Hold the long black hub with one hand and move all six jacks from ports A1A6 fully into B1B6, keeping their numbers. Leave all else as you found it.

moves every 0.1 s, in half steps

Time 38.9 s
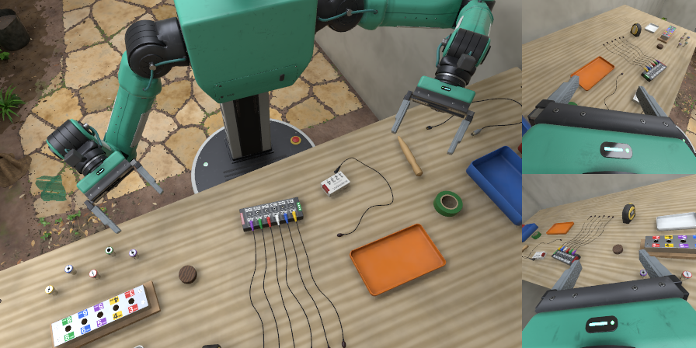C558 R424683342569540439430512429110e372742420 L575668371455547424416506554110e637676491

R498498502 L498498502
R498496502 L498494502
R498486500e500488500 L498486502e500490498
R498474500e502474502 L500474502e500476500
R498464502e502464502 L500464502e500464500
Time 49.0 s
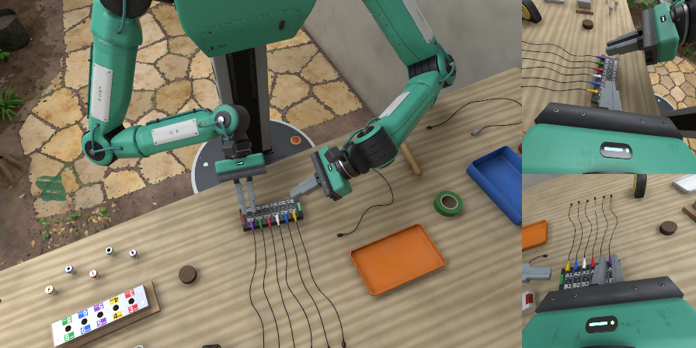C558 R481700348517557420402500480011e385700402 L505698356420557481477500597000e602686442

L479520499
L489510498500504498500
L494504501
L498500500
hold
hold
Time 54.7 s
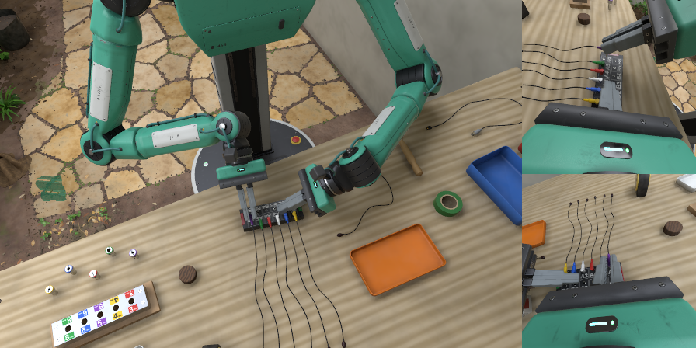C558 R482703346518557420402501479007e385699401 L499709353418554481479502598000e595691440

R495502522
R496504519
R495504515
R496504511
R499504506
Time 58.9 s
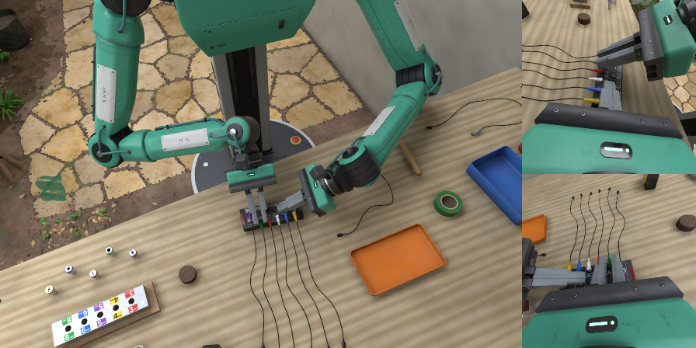C558 R487707345518558421402501479012e389701400 L499709353418555481479502598000e595691440

R500510500
hold
hold
R498500500500500500489
hold
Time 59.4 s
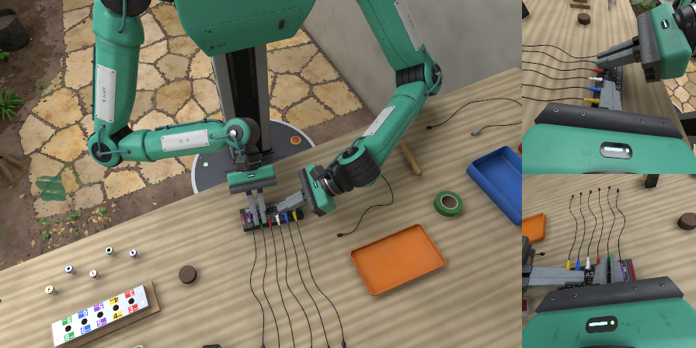C558 R487708345518558421402501479007e389701401 L499709353418555481479502598000e595691440

R500500500
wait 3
R500494500
R498486500498500500500
R498480500e504502501
R498476500
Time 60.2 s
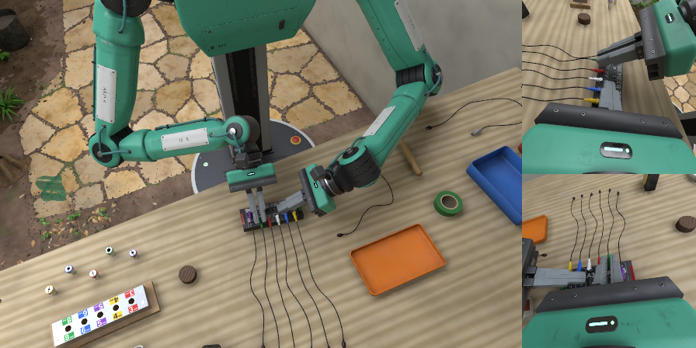C558 R487706345518558420402501479007e389701401 L499709353418555481479502598000e595691440

R498480500
R500486500
R499492504
R496498511
R496500517
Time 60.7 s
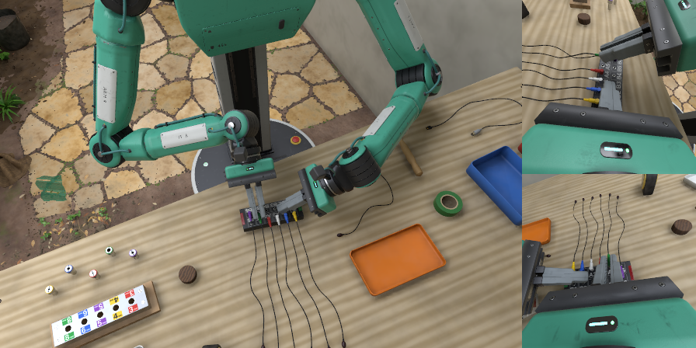C558 R487703347518558420402501479007e390701401 L499709353418555481479502598000e595691440

R495502522
R495504522
R496504517
R498504511
R499504504
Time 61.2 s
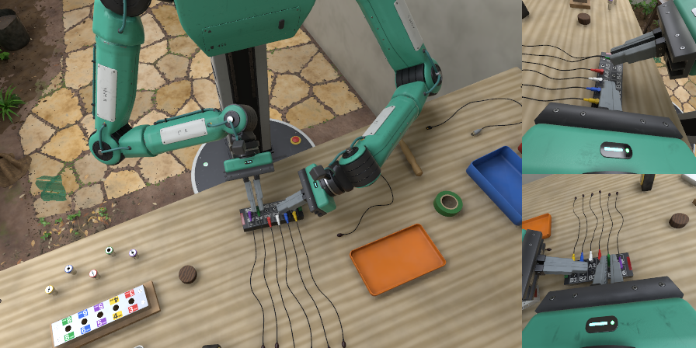C558 R486704352518558420402501479007e389702403 L499709353418555481479502598000e595691440

hold
hold
hold
R500506500
R500510500502500500500
R500512502
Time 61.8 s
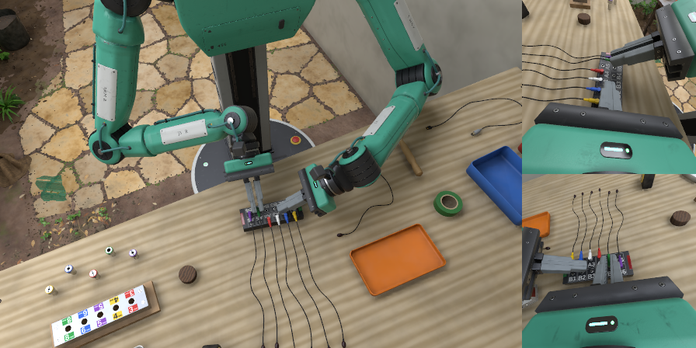C558 R486705352518558421402501479007e388702404 L499709353418555481479502598000e595691440

R500514500
R500512500
hold
hold
R500510500
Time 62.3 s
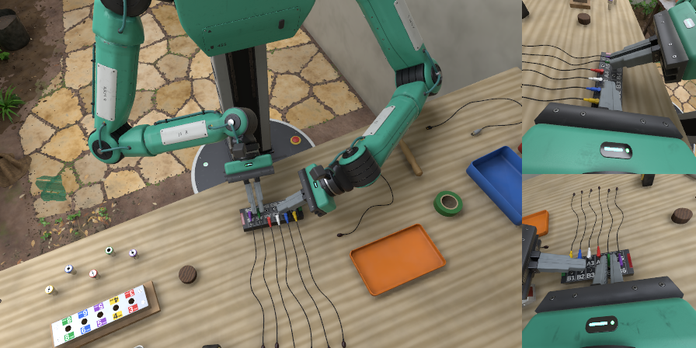C558 R486707352518558420402501479007e388702404 L499709353418555481479502598000e595691440

R500516500
R500520500
R500524500
hold
R500514500
R500506500
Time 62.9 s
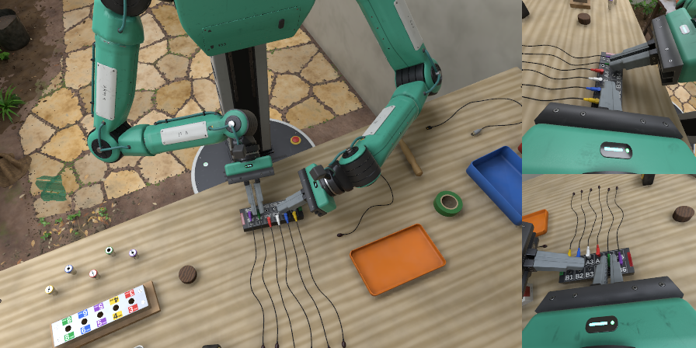C558 R486708352518557420402501479006e387702405 L499709353418555481479502598000e595691440

R500500500
R500498500
R500498500500500500500
hold
hold
R500498500500500500510
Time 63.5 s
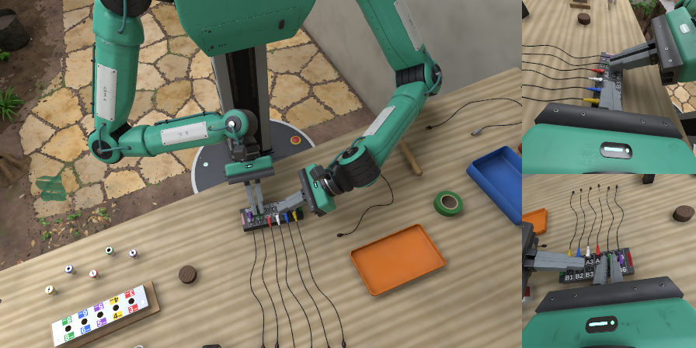C558 R486708352518558421402501479006e388702405 L499709353418555481479502598000e595691440

R500498500500500500505
hold
R498498500
R500494498
R501488494
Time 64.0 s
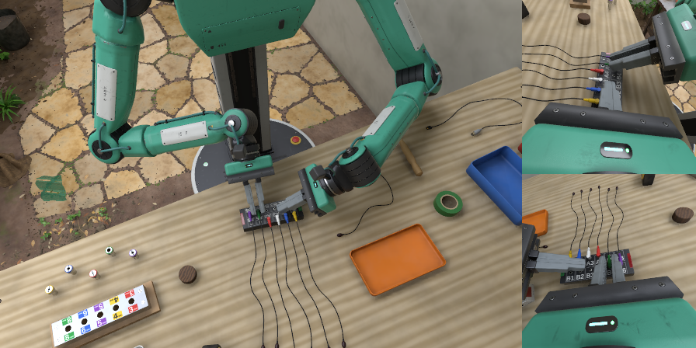C558 R486707351518558420402501479011e388702404 L499709353418555481479502598000e595691440

R502484489
R505482485
R513484483
R522490487
R524498490
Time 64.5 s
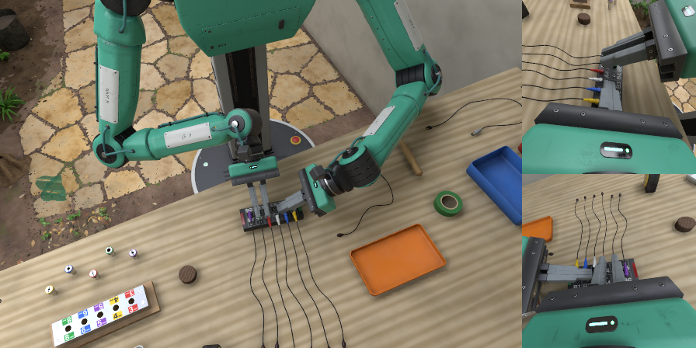C558 R490703348518558421402501479011e392702401 L499709353418555481479502598000e595691440

R523504493
R515512495
R505518497
R502520500
R500516500
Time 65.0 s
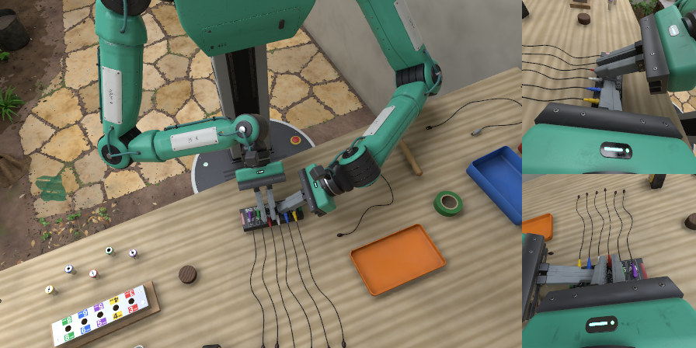C558 R492707347518558421402501479011e395702400 L499709353418555481479502598000e595691440

R500510500
hold
hold
R498500500500500500489
hold
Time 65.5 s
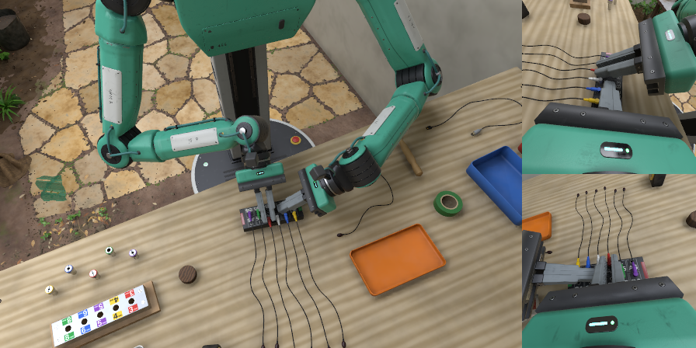C558 R492708347518558421402501479007e394703401 L499709353418555481479502598000e595691440

hold
hold
R500500498
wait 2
R500494500
R500488500498500500500
R500480500
R498476500498500498500
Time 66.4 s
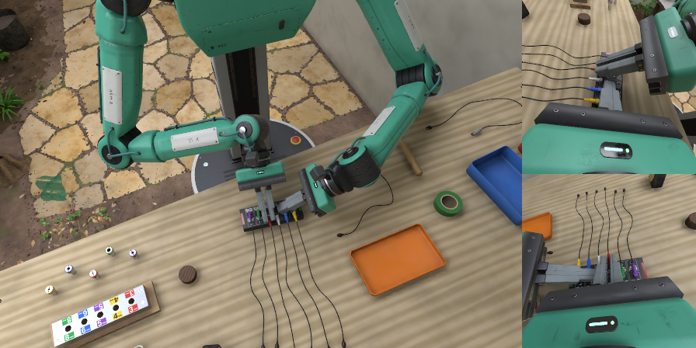C558 R492707347517558421402500479007e395702400 L499709353418554481479502598000e595691440

R498480500
R498488500
R499492506
R499498513
R496500519
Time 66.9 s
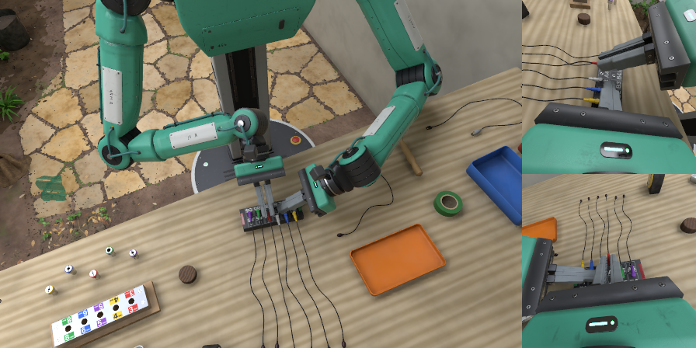C558 R492703348518557420402501479007e395702400 L499709353418555481479502598000e595691440

R495502522
R494504520
R495504515
R498504511
R499504504
